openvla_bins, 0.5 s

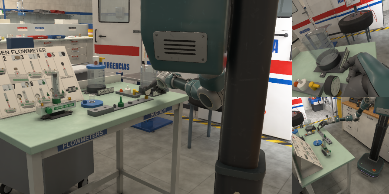R 25 -45 1494, -66 36 66, 65 -18 74, 38, tips 14 10 125, 15 83 125, 6 44 74, -10 40 66, -22 39 60. Base. Camera 395, 2 -97 -25

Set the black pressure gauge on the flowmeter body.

116 135 140 128 128 128 102 128 128 128 128 128 128 128 128 128 128 128 128 128 128 128 128 128 128
